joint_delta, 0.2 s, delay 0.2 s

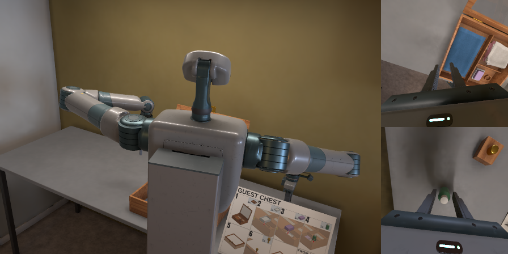R joints 66 50 -97 83 -104 64 -38, 604 -392 37, 0 -1 -100, -97 24 0, 52. L joints 94 65 -103 121 87 -81 71, 497 354 272, 0 0 -100, 26 -97 0, 34. Torso joints 844. Base. Camera -937 -180 1064, 90 19 -39, 23 -97 6

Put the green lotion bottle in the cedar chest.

R500500500499501501499492 B500500500
